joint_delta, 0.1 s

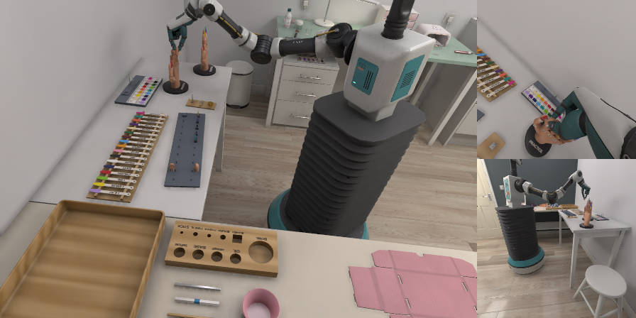R joints 52 55 82 37 -91 13, 530 -613 1013, 4 -3 -100, 89 -45 5, 0, tips 15 37 124, 16 56 126, 6 45 63, -10 42 56, -22 42 51. Torso joints 247. Base. Camera 1004 558 1516, -44 -60 -66, -85 53 8

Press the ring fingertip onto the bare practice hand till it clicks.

R587478400391493499501t502519493i503483493m500500500r500499500l500500500 B500500500
